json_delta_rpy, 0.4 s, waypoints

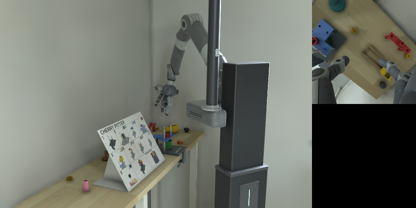R 602 62 199, 4 21 -98, 98 -18 0, 75, tips 0 -50 175, 30 125 157, 0 48 178, -30 122 159. Base. Camera -1246 993 654, 89 -42 -19, -43 -90 0

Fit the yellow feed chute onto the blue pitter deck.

{"arm": {"position": {"x": 36.5, "y": -33.8, "z": -10.9}, "rotation": {"roll": -2.3, "pitch": 0.3, "yaw": 32.5}, "thumb": {"thumb_x": 0.0, "thumb_y": 0.0, "thumb_z": -0.1}, "index": {"index_x": 0.0, "index_y": -0.1, "index_z": 0.5}, "middle": {"middle_x": 0.0, "middle_y": 0.3, "middle_z": 0.0}, "ring": {"ring_x": 0.0, "ring_y": 2.9, "ring_z": -2.5}}}
